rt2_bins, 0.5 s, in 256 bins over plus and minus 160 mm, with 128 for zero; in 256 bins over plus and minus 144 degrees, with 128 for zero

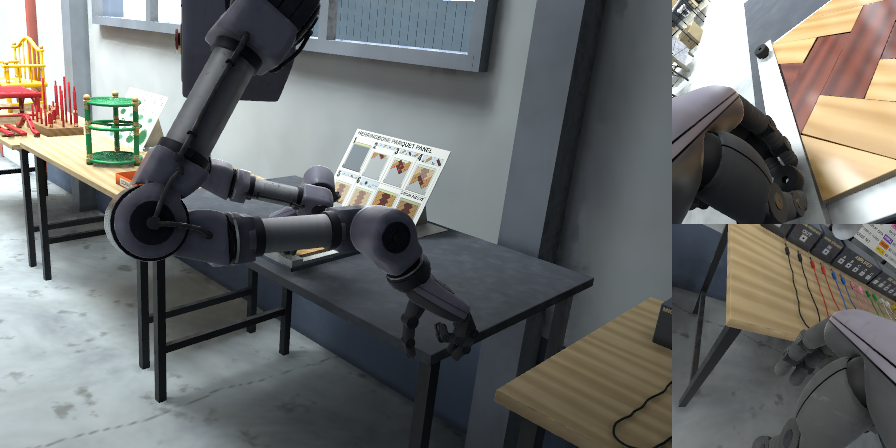R 293 -331 145, 0 0 -100, 100 0 0, 56, tips 15 11 124, 24 82 125, 5 82 125, -11 40 66, -27 38 59. L 178 381 49, 0 -1 -100, 62 -79 1, 21, tips 15 -28 124, 22 -64 125, 5 -64 125, -11 -40 66, -27 -38 59. Base. Camera -79 -1129 613, 23 92 -30, 97 -22 7

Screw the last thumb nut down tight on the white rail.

0 128 128 128 128 128 128 106 128 128 128 128 128 128 128 128 128 128 128 128 128 128 128 128 127 128 128 128 74 246 128 121 127 128 131 127 128 131 127 128 128 124 128 128 125 128 128 128
